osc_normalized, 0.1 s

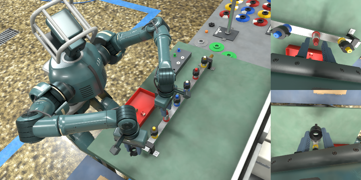R 494 -197 156, 0 0 -100, -97 -25 0, 31. L 493 44 118, -1 0 -100, 1 -100 0, 34. Base. Camera 828 -512 986, -44 50 -74, 82 56 -11

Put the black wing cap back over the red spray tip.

[-0.002, 0.031, 0.000, 0.000, 0.000, 0.000, 1.00, 0.001, 0.010, 0.061, 0.000, 0.000, 0.000, 0.38, 0.000, 0.000, 0.000]
